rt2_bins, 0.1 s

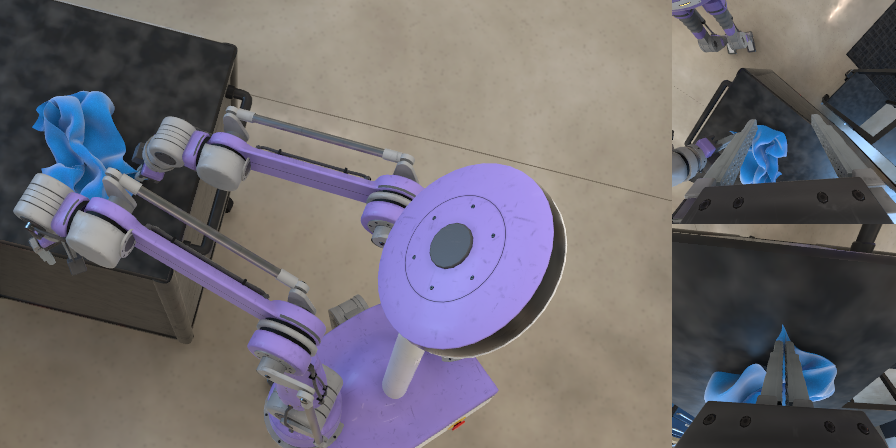R 495 223 966, 24 25 -94, -70 71 0, 3. L 366 401 1159, 0 0 -100, 0 100 0, 80. Camera -129 363 2676, 19 -24 -95, -53 -84 10

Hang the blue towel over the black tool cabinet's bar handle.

0 128 127 132 129 127 128 240 128 128 128 128 128 128 0
